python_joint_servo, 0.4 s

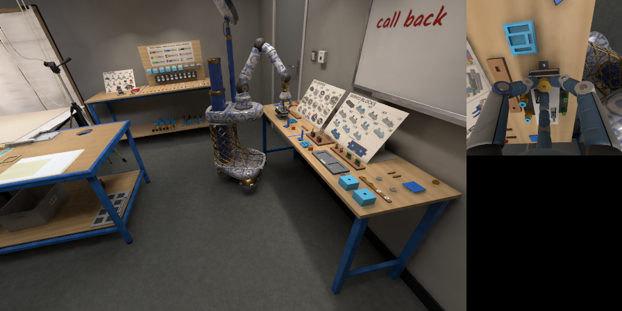R joints -36 24 -48 127 29 40 159, 414 -35 809, 1 1 -100, -98 20 -1, 22, tips 0 -19 146, 17 9 146, -17 10 146. Torso joints 430. Base. Camera 429 -1674 1392, -25 81 -53, 97 24 -9
arm.servo_j([-0.621, 0.422, -0.836, 2.212, 0.509, 0.698, 2.773])
arm.gripper.move(0.022)
arm.move_thumb(0.000, -0.019, 0.146)
arm.move_index(0.017, 0.009, 0.146)
arm.move_middle(-0.017, 0.010, 0.146)
torso.move(0.430)
base.move(0.000, 0.000, 0.000)

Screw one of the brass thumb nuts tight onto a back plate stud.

arm.servo_j([-0.609, 0.419, -0.821, 2.212, 0.501, 0.694, 2.730])
arm.gripper.move(0.026)
arm.move_thumb(0.000, -0.021, 0.146)
arm.move_index(0.018, 0.010, 0.146)
arm.move_middle(-0.018, 0.010, 0.146)
